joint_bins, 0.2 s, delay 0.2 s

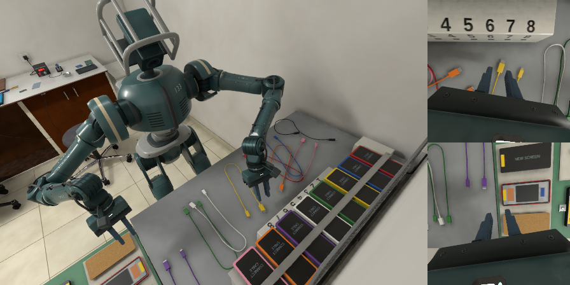R joints 5 63 6 131 66 -97 26, 381 -345 127, 34 6 -94, 15 -99 0, 28. L joints 88 33 -100 97 70 -68 57, 534 112 70, 33 -7 -94, -22 -98 -1, 28. Torso joints 381. Base. Camera 834 -258 766, -63 40 -66, 61 79 -10

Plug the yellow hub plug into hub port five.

128 128 128 128 128 128 128 65 119 125 127 119 126 141 110 65 128 128 128 128
